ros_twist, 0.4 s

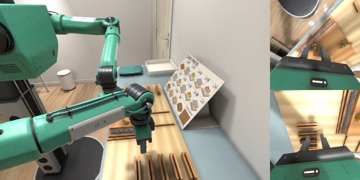R 586 -390 921, 0 1 -100, -14 99 1, 38. L 459 -149 898, 0 0 -100, 82 58 0, 38. Base. Camera 576 -731 1360, 0 86 -51, 100 -5 -7

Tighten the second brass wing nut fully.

right_twist: {linear: {x: 0.000, y: 0.000, z: 0.000}, angular: {x: 0.00, y: 0.00, z: 0.00}}
right_gripper: {position: 0.038}
left_twist: {linear: {x: 0.000, y: 0.002, z: 0.017}, angular: {x: 0.00, y: 0.00, z: 0.00}}
left_gripper: {position: 0.060}
cmd_vel: {linear: {x: 0.000, y: 0.000}, angular: {z: 0.000}}
